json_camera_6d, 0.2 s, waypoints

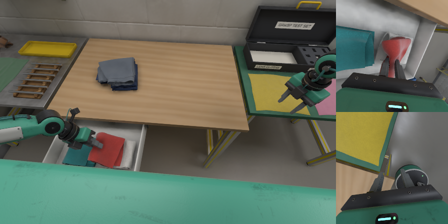R 468 -26 618, -1 53 85, 42 77 -48, 50. L -298 144 672, 41 52 75, 91 -15 -39, 16. Base. Head 5 57. Camera 1438, 0 -54 -84
{"right": {"position": [0.468, -0.026, 0.618], "rotation": [0.906, -0.354, 0.232, 0.423, 0.767, -0.482], "gripper": 0.050}, "left": {"position": [-0.298, 0.144, 0.672], "rotation": [0.093, -0.838, 0.538, 0.906, -0.153, -0.395], "gripper": 0.016}, "base": [0.000, 0.000, 0.000], "head": [0.086, 0.996]}

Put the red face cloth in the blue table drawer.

{"right": {"position": [0.467, -0.026, 0.618], "rotation": [0.909, -0.351, 0.226, 0.417, 0.769, -0.485], "gripper": 0.050}, "left": {"position": [-0.343, 0.147, 0.683], "rotation": [0.092, -0.837, 0.539, 0.934, -0.115, -0.338], "gripper": 0.010}, "base": [0.000, 0.000, 0.000], "head": [0.070, 0.992]}
